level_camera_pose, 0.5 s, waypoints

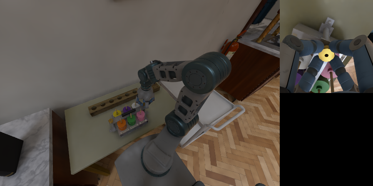R 35 612 431, 0 100 -1, 15 -1 -99, 21, tips 0 -19 157, 20 0 157, 0 21 158, -20 0 157. Base. Camera 754, 0 76 65, 100 0 0
R509653358500600499515499401021t500500500i500500500m500500500r500500500 B500500500

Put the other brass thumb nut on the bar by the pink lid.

R509654357496600498513498401006t500508497i488501494m500486493r511501495
